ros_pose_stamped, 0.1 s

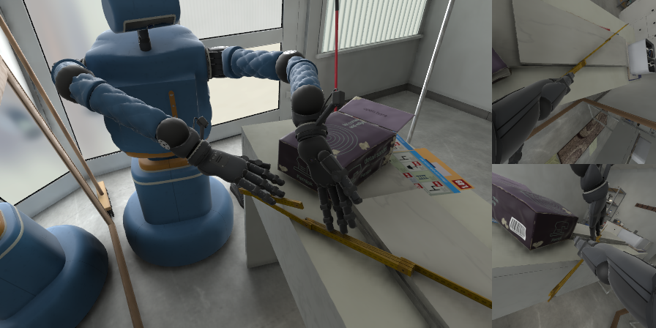R 715 200 774, -5 35 -93, 69 69 23, 29, tips 58 103 74, 33 143 96, 6 153 101, -22 144 97. L 908 283 877, 74 -64 -23, -27 -59 76, 27, tips 58 -103 74, 33 -140 100, 6 -152 101, -22 -143 99. Camera 1303 61 1264, -80 19 -57, 25 97 -2
right_pose: {position: {x: 0.7148, y: 0.1998, z: 0.7740}, orientation: {x: -0.360, y: -0.915, z: -0.159, w: 0.089}}
right_gripper: {position: 0.0286}
right_thumb: {thumb_x: 0.0576, thumb_y: 0.1030, thumb_z: 0.0741}
right_index: {index_x: 0.0334, index_y: 0.1430, index_z: 0.0963}
right_middle: {middle_x: 0.0056, middle_y: 0.1533, middle_z: 0.1014}
right_ring: {ring_x: -0.0219, ring_y: 0.1440, ring_z: 0.0969}
left_pose: {position: {x: 0.9082, y: 0.2833, z: 0.8773}, orientation: {x: 0.779, y: 0.075, z: 0.431, w: 0.449}}
left_gripper: {position: 0.0266}
left_thumb: {thumb_x: 0.0575, thumb_y: -0.1030, thumb_z: 0.0742}
left_index: {index_x: 0.0329, index_y: -0.1398, index_z: 0.1003}
left_middle: {middle_x: 0.0056, middle_y: -0.1525, middle_z: 0.1009}
left_ring: {ring_x: -0.0217, ring_y: -0.1433, ring_z: 0.0987}

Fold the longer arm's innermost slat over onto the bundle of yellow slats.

right_pose: {position: {x: 0.7172, y: 0.2034, z: 0.7602}, orientation: {x: -0.366, y: -0.913, z: -0.164, w: 0.081}}
right_gripper: {position: 0.0278}
right_thumb: {thumb_x: 0.0575, thumb_y: 0.1030, thumb_z: 0.0742}
right_index: {index_x: 0.0333, index_y: 0.1423, index_z: 0.0969}
right_middle: {middle_x: 0.0056, middle_y: 0.1530, middle_z: 0.1016}
right_ring: {ring_x: -0.0222, ring_y: 0.1436, ring_z: 0.0977}
left_pose: {position: {x: 0.9083, y: 0.2841, z: 0.8740}, orientation: {x: 0.779, y: 0.077, z: 0.430, w: 0.451}}
left_gripper: {position: 0.0264}
left_thumb: {thumb_x: 0.0573, thumb_y: -0.1031, thumb_z: 0.0742}
left_index: {index_x: 0.0337, index_y: -0.1422, index_z: 0.0970}
left_ring: {ring_x: -0.0219, ring_y: -0.1466, ring_z: 0.0935}
